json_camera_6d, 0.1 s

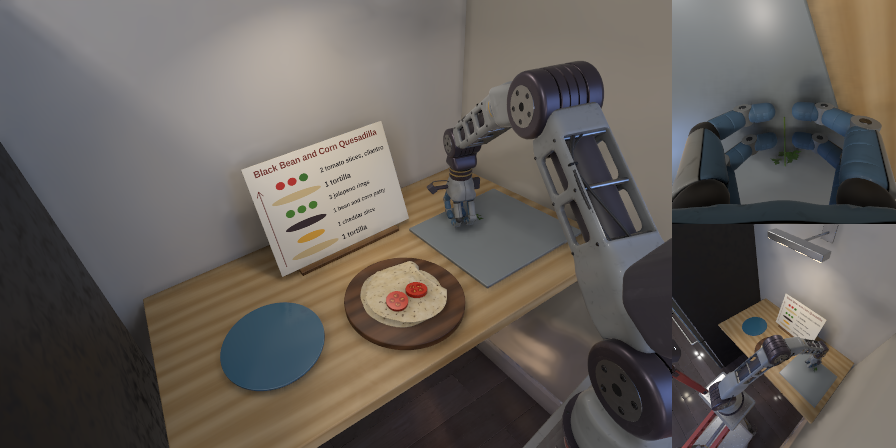R 359 -9 1142, 14 81 57, -7 -56 82, 16, tips 18 -16 130, 18 16 130, -18 16 130, -18 -16 130. Camera 698, -14 -81 -57
{"arm": {"position": [0.359, -0.009, 1.142], "rotation": [-0.987, 0.158, 0.020, -0.073, -0.562, 0.824], "gripper": 0.016, "thumb": [0.018, -0.016, 0.130], "index": [0.018, 0.016, 0.130], "middle": [-0.018, 0.016, 0.130], "ring": [-0.018, -0.016, 0.130]}}

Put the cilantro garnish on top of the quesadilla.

{"arm": {"position": [0.359, -0.008, 1.143], "rotation": [-0.987, 0.158, 0.020, -0.073, -0.561, 0.825], "gripper": 0.006, "thumb": [0.018, -0.010, 0.131], "index": [0.018, 0.012, 0.131], "middle": [-0.018, 0.012, 0.131], "ring": [-0.018, -0.012, 0.131]}}
